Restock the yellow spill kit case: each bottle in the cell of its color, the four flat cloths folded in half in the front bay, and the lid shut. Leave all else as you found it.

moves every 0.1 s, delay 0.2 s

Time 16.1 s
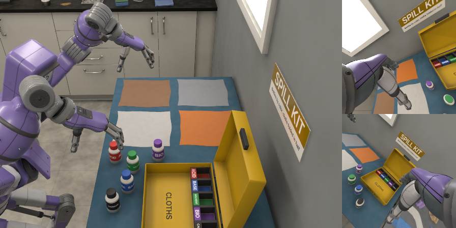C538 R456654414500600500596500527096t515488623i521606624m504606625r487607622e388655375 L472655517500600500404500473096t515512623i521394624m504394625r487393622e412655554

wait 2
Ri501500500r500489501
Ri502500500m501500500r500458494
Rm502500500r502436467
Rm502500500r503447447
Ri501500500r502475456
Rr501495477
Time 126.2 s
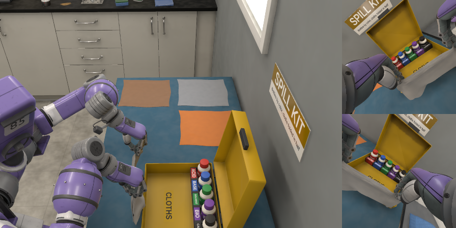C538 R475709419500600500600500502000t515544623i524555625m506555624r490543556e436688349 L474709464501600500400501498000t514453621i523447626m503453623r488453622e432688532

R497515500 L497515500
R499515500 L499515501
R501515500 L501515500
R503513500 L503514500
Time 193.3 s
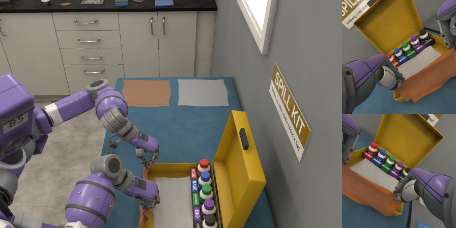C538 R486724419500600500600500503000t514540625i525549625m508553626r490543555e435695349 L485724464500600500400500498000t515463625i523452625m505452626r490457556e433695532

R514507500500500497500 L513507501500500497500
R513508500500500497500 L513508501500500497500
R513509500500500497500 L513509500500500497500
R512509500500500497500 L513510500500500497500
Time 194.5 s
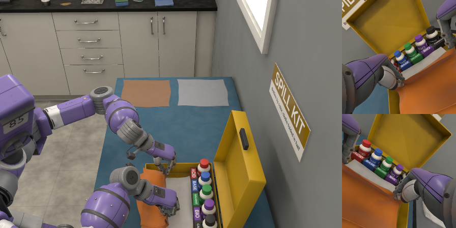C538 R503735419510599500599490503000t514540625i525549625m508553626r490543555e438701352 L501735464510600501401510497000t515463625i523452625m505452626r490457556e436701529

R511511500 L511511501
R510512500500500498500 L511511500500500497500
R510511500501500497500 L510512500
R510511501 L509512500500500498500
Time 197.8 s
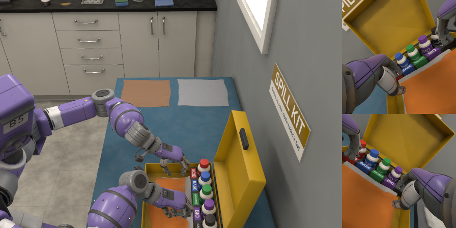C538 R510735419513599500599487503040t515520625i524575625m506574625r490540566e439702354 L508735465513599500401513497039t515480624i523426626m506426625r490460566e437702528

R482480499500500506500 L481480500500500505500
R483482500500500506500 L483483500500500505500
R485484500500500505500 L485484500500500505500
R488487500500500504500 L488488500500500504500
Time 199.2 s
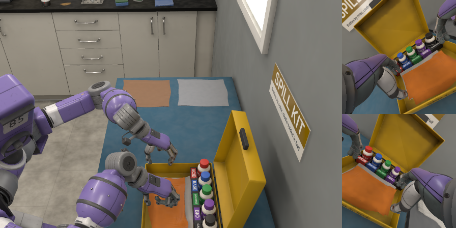C538 R496721419500600500600500503057t515511625i524583625m506583625r490540566e438694353 L495721465500600500400500497057t515489624i524418626m506417625r490460566e435694529

B500509500
B500511500
B500514500
B500516500
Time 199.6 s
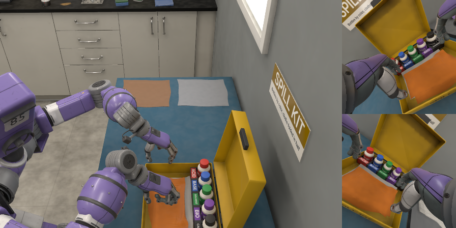C538 R496721422500600500600500503057t515511625i524583625m506583625r490540566e438694356 L495721467500600500400500497057t515489624i524418626m506417625r490460566e435694531

B499517500
B499519500
B500521500
B500523500
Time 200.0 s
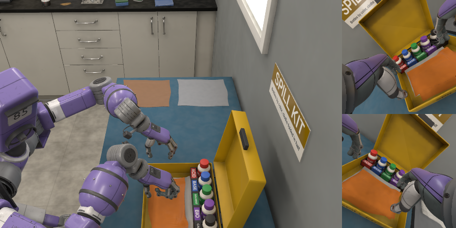C538 R496721428500600500600500503057t515511625i524583625m506583625r490540566e438694362 L495722474500600500400500497057t515489624i524418626m506417625r490460566e435694538

B500524501
B499527501
B499529500
B500530500
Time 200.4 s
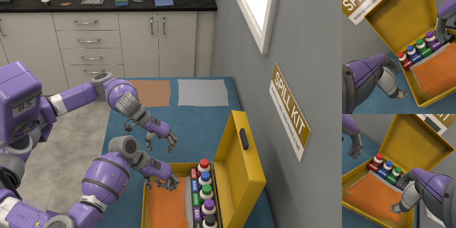C538 R496721437500600500600500503057t515511625i524583625m506583625r490540566e437694371 L494722483500600500400500497057t515489624i524418626m506417625r490460566e435694547

B500531500
B500533500
B499534500
B499535500
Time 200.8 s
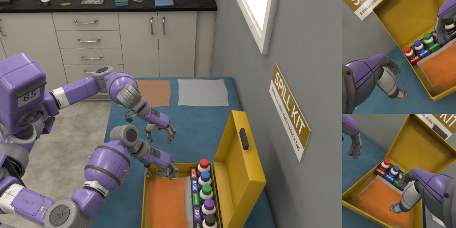C538 R495721449500600500600500503057t515511625i524583625m506583625r490540566e437694384 L494721495500600500400500497057t515489624i524418626m506417625r490460566e434694559

B499536500
B500537500
B500538501
B500540501
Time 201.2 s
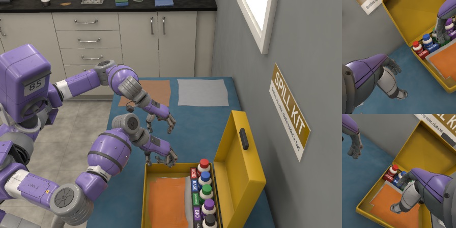C538 R495721464500600500600500503057t515511625i524583625m506583625r490540566e437694398 L493721509501600500400500497057t515489624i524418626m506417625r490460566e434694573

B499541500
B499541500
B499541500
B499542501
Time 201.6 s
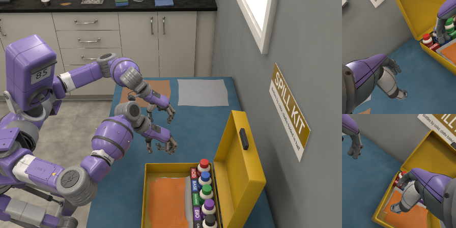C538 R494721480500600500600500503057t515511625i524583625m506583625r490540566e436694414 L493722526500600500400500497057t515489624i524418626m506417625r490460566e433694590

B500543500
B500543500
B500544500
B499544501
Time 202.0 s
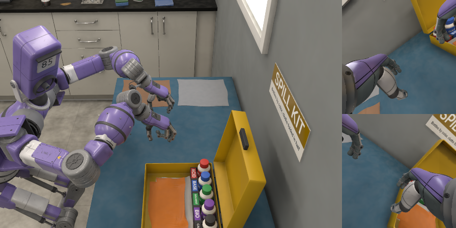C538 R494721498500600500600500503057t515511625i524583625m506583625r490540566e436694432 L492722543500600500400500497057t515489624i524418626m506417625r490460566e432694607

B499543501
B499544500
B499543500
B499542500
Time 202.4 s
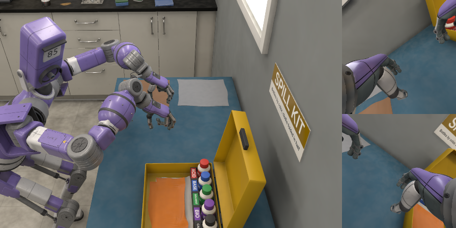C538 R493721516500600500600500503057t515511625i524583625m506583625r490540566e435694450 L492721561500600500400500497057t515489624i524418626m506417625r490460566e432694625

B500542500
B500542500
B499542500
B499540501
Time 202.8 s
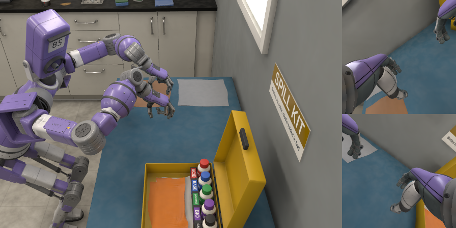C538 R492721533500600500600500503057t515511625i524583625m506583625r490540566e435694467 L491721578501600500400501497057t515489624i524418626m506417625r490460566e431694642

B499540501
B500539500
B500539500
B500536500
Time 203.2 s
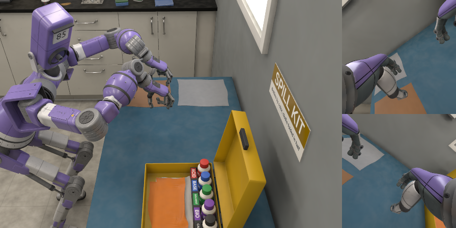C538 R492721550500600500600500503057t515511625i524583625m506583625r490540566e434694484 L490721595501600500400501497057t515489624i524418626m506417625r490460566e430694659

B499535500
B499534500
B499533500
B500531501
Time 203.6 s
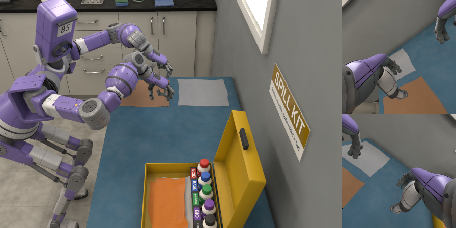C538 R491721565500600500600500503057t515511625i524583625m506583625r490540566e434694499 L490722611500600500400500497057t515489624i524418626m506417625r490460566e430694674

B500530501
B500529500
B499526500
B499525500
